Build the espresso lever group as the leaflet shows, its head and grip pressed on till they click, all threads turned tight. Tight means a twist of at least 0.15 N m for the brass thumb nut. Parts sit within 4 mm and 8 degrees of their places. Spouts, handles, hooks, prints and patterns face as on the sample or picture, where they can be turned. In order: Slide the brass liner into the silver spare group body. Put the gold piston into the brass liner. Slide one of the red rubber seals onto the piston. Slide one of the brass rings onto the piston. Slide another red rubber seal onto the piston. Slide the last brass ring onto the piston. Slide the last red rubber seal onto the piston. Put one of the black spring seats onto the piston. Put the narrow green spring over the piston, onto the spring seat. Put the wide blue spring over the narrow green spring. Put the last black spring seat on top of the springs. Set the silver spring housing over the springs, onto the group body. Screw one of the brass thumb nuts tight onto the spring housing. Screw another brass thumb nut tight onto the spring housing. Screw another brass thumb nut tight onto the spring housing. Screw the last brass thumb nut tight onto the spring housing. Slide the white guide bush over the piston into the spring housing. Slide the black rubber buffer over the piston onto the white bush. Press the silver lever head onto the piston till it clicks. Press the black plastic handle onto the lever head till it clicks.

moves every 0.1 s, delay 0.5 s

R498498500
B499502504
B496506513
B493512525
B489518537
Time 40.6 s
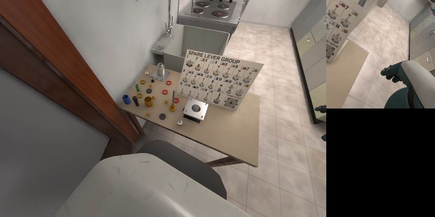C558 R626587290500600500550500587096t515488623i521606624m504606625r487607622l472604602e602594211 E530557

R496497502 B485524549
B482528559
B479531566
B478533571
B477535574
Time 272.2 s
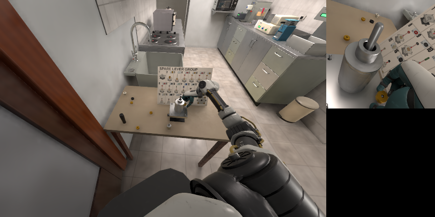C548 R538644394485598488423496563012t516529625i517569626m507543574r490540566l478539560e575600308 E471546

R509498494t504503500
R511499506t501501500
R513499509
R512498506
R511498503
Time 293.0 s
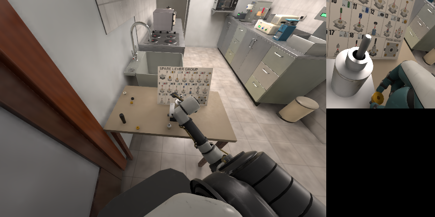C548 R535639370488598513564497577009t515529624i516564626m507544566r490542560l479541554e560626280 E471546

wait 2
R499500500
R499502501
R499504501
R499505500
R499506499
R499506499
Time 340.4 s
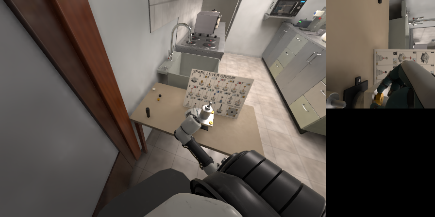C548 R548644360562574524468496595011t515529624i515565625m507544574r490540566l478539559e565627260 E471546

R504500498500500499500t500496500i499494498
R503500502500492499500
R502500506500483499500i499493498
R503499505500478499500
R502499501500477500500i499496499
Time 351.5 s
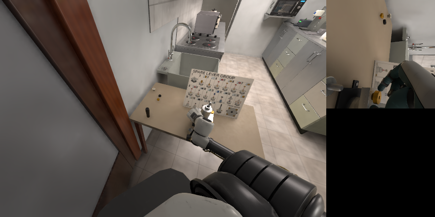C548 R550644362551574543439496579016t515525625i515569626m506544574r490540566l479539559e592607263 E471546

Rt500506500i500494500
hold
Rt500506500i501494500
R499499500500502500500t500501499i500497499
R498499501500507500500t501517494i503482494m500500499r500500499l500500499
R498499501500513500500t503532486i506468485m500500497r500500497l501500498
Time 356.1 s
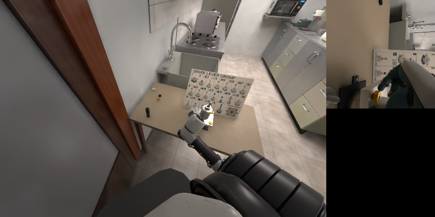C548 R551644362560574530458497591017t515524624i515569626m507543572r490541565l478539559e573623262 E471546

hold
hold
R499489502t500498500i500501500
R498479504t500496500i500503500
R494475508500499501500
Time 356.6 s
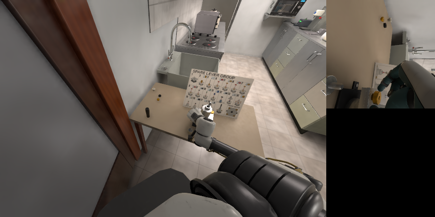C548 R550644362550574544437496578016t515525624i515569626m506543574r490540566l478539559e596601265 E471546

R486479518500499503500t500498500
R479483528500498505500
R472486535501497507500
R468487539501496506500
R464493541501495505500
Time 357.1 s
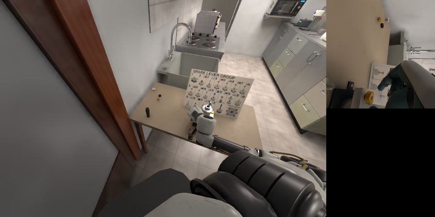C548 R550639363550575544437496578019t515523625i515571626m507543574r490540566l478539559e600596270 E471546

R461500541501493503500
R460507539501492500500
R460512536501492498500
R459516535501491497500
R459517534501491497500
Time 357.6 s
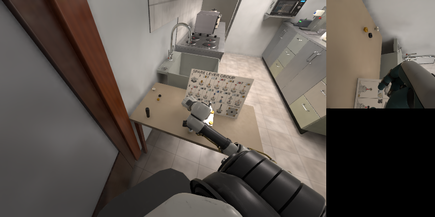C548 R538633378541579546435490575021t515521625i515572626m507543574r490540566l478539559e586610276 E471546

R460517534501491497500
R461517533501491497500
R462517533501491497500
R462518533501491497500
R462517533501491497500
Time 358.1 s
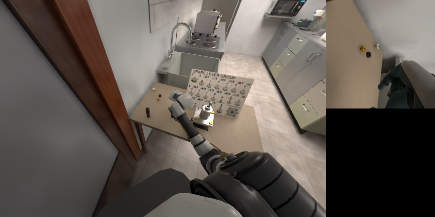C548 R519638397535578552425490565021t515521625i515572626m507543574r490540566l478539559e550626287 E471546

R463517533501492497500
R468514529501493498500
R476511522501494498500
R486507513
hold
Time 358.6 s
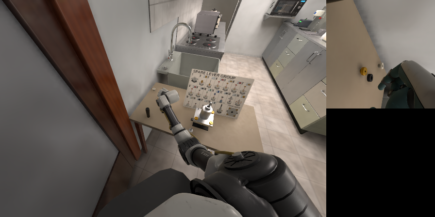C548 R499648415531576557415494553021t515521625i515572626m507543574r490540566l478539559e527623299 E471546

hold
hold
hold
hold
hold
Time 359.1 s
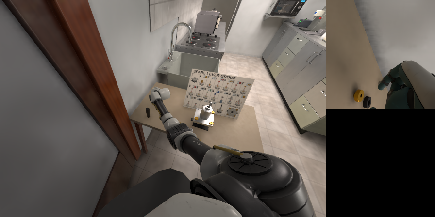C548 R486654427527575561410497544021t515521625i515572626m507543574r490540566l478539559e513611311 E471546

hold
R501498498
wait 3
R500508497
R500518496
R500523496
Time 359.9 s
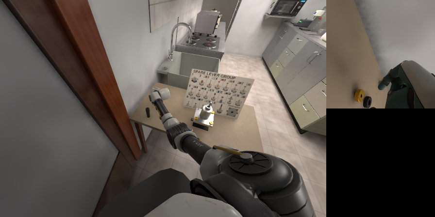C548 R486654427527575561411497545021t515521625i515572626m507543574r490540566l478539559e513611311 E471546

R500519497
R499511498
hold
hold
hold
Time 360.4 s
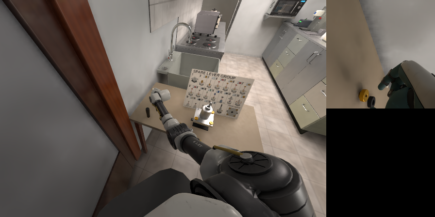C548 R486658426527575561411497545021t515521625i515572626m507543574r490540566l478539559e513611311 E471546

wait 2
Rt500506500i500494500
hold
Rt500506500i500494500
Rt500505500i500494500
Rt500504500i500494500
Rt500504500i501493500
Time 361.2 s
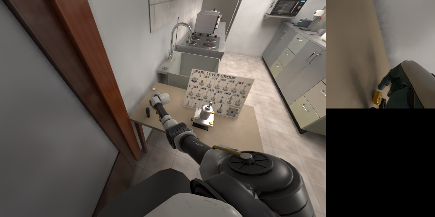C548 R486664426527575561411497544021t515521625i515572626m507543574r490540566l478539559e512611312 E471546

Rt500503499i501495499
Rt501508497i502492497m500500497r500500498l501500498
Rt501510497i501491497r500500497
Rt501512497i501490497m500500497l501501497
R501493498m500500497r500500497
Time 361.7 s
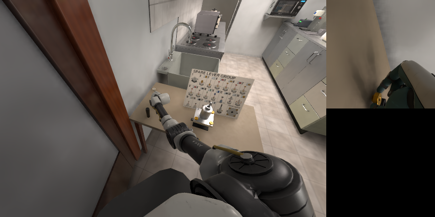C548 R486664426527575561411497545010t515529625i515564626m507543574r490540566l478539559e512611312 E471546

R502483497501501500500i502489497m500500497r500500497l501501498
R507478495501506500500m500500497r500500497l500500498
R515480490500512500500m500500497r500500497l500500498
R522484486500517500500t501511497m500500497l500500498
R525485485500519500500m500500497r500501497l500501498
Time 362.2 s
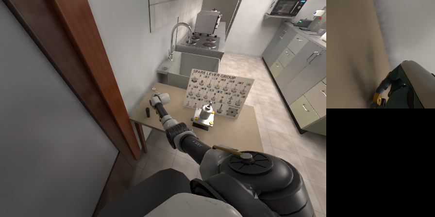C548 R486664426527575561411497545008t515530624i515562626m507543571r490540563l479539557e512611312 E471546

R525486485500520499500
R525486485500520499500m500500497l500501498
R526487484500521499500m500501498r500501499
R526486485500521500500
R527487485500520500500
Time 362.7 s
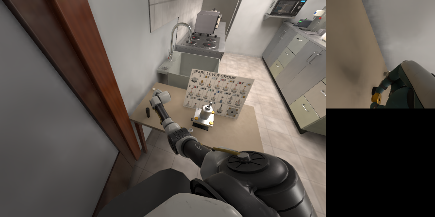C548 R492656422535574557418496556008t515530624i516562626m507544567r490540559l479540554e515616306 E471546

R527486485500520499500m500501499r499501499
R527487485500520499500
R526486485500520499500
R526486485500520500500
R526486485500520500500
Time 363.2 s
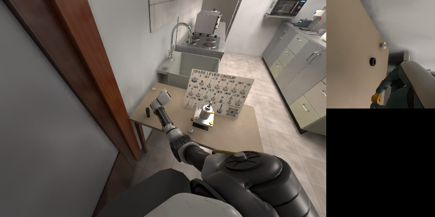C548 R505650415553575541442497581008t515530624i516562626m507544563r490542557l478541551e518620301 E471546

R527487486500521499500
R527486486500521499500
R527486486500520499500
R527487485500520500500
R528489485500520500500
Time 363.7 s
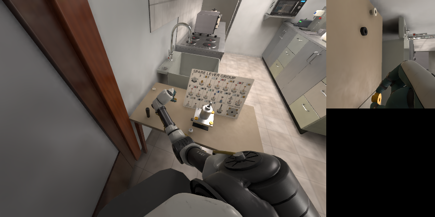C548 R519645407563575521472497596009t515530624i516562626m507545562r490542556l478541551e520621300 E471546

R527490485500520500500
R528491485500520499500
R528492485499520499500
R528494485499520499500
R528495485500521500500
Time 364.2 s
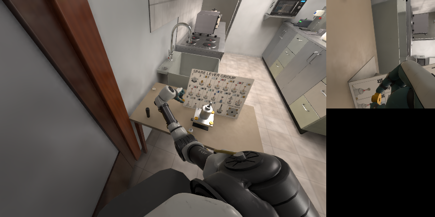C548 R533639399567575498507496600009t515530624i516562626m507545562r490542556l478541551e523620302 E471546

R528497486500520500500
R528497486500519500500
R523501487500516499500
R514509491500511500500t502511497r500501499
R506511495
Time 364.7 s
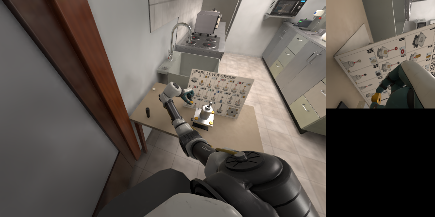C548 R547636392562574475540497592009t515530624i516562626m507545562r490542556l478541551e528618306 E471546

R502506498
R500500498500500499500
hold
R499498499500500500500
hold
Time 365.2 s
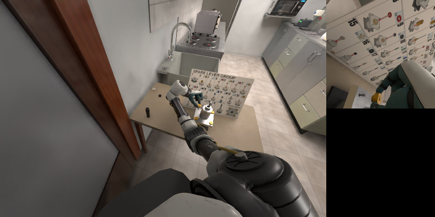C548 R558637385552574459565497576009t515530624i516562626m507545562r490542556l478541551e533615310 E471546

R500500501
R500502503
R500504503
R500505501
R500506499
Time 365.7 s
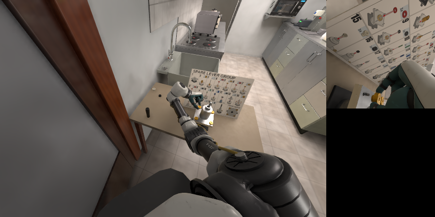C548 R559639385552574458566497575009t516530624i516562626m507545562r490543556l478541551e534615309 E471546

R499506498
hold
hold
R500499499
hold
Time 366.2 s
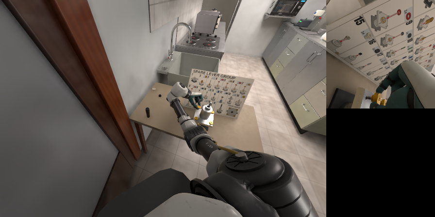C548 R559641386552574458566497575009t516530624i516562626m507545562r490543556l478541551e533615310 E471546

hold
R497499495t501505499i501494498
R496498491t501500500i501500500
R501498485t500497500i500501500
R509499482i500499499
R516499492t500498500
R515499508i500496499
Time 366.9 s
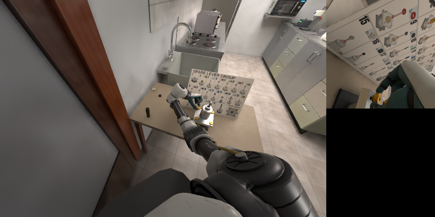C548 R559643386552574458566497575009t516530624i516562626m507545562r490543556l478541551e533615310 E471546

R498498523t500501500i499500500m500499503r500499502l500499502
R477498527t499500500m500498507r500497503l501497503
R469497513t502505500r500498506l501498505
R477497493t503510499
R501499474t501503500i500499500m500500502l500500503
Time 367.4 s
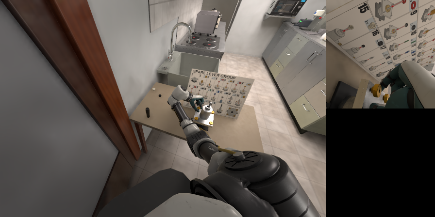C548 R562644382552574458566497575012t516528624i516566626m507545562r490543556l478541551e537618306 E471546

R522498470m499500502r500500502l500500503
R530498486t499499500r500500502l500500502
R523499503i500490498m500500502r500500502
R498497523i500496499m500500502r500500502l501500501
R476498527i500499500m500500502r500500502
